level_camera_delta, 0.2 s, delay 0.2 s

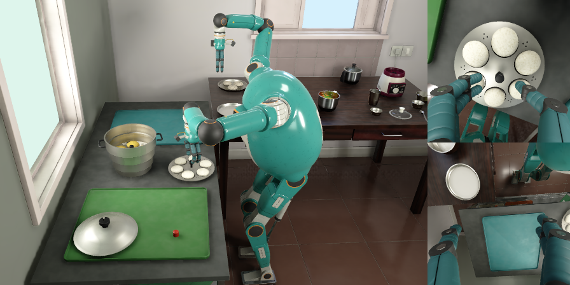R 41 715 2048, 0 100 0, 4 0 -100, 126, tips 0 -75 146, 12 74 147, -12 74 147. L -83 974 1531, 0 100 0, -46 0 89, 57, tips 0 37 145, 12 -36 146, -12 -37 147. Base. Camera 1046, 1 51 86, 100 -2 0

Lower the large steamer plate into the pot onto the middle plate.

R500500500 L497526500500500500481t500489500i500510500m500511500 B500500500
